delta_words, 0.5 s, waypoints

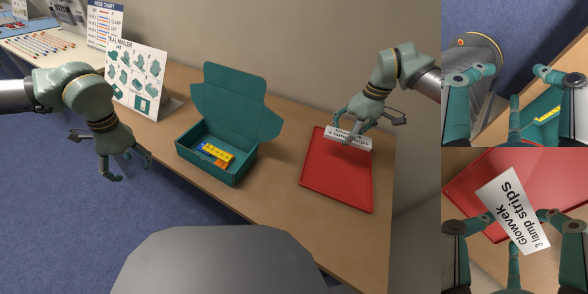R 435 423 454, 1 100 1, -100 1 -1, 66, tips 0 -40 146, 39 22 147, -34 17 146. L -255 410 306, 0 100 -1, -51 1 86, 66, tips 0 41 146, 36 -21 147, -35 -20 147. Base. Head -1 47. Camera 1338, 0 73 68, 100 0 0

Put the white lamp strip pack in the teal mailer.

R left 95 up 4 near 105 cw 1 tipleft 1 close 15t500501500i493496499m503502499 L right 0 open 1t500500500i500500500m500500500 B500500500
